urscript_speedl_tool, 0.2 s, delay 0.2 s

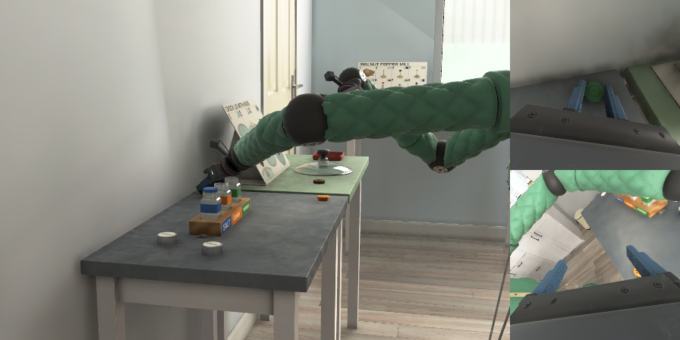R 252 182 1938, -26 49 -83, -79 39 48, 110. L -157 401 2021, -62 57 53, 65 1 76, 34. Camera 1188, 0 17 99, 100 1 0

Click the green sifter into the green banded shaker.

speedl(in_tool([0.002, -0.005, 0.000, 0.00, 0.00, 0.00]), a=5) # right
rq_move(0) # right
speedl(in_tool([0.006, -0.076, -0.223, 0.00, 0.00, 0.00]), a=5) # left
rq_move(199) # left
